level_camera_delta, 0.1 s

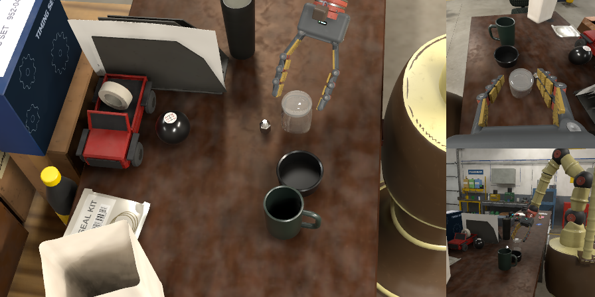R 65 1062 742, -34 63 -70, -92 -8 38, 80. Camera 1149, -8 86 50, 100 9 0

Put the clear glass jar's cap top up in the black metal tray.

R500502499500500500500
